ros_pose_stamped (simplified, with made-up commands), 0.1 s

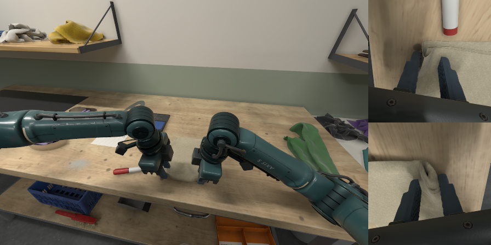R 406 -53 681, 18 14 -97, -98 11 -16, 26. L 427 61 680, 14 -18 -97, 97 -18 17, 26. Base. Head 0 34. Camera 118 0 1075, 83 0 -56, 0 -100 0
right_pose: {position: {x: 0.4060, y: -0.0532, z: 0.6815}, orientation: {x: -0.666, y: 0.737, z: -0.008, w: 0.115}}
right_gripper: {position: 0.0258}
left_pose: {position: {x: 0.4268, y: 0.0613, z: 0.6798}, orientation: {x: 0.769, y: 0.630, z: -0.003, w: 0.112}}
left_gripper: {position: 0.0258}
base: {forward: 0.0000, left: 0.0000, turn_left: 0.000}
head: {pan: 0.000, tilt: 0.599}

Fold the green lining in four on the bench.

right_pose: {position: {x: 0.3988, y: -0.0523, z: 0.6836}, orientation: {x: -0.684, y: 0.720, z: -0.005, w: 0.115}}
left_pose: {position: {x: 0.4202, y: 0.0626, z: 0.6817}, orientation: {x: 0.769, y: 0.630, z: -0.003, w: 0.112}}
base: {forward: 0.0000, left: -0.0001, turn_left: 0.000}
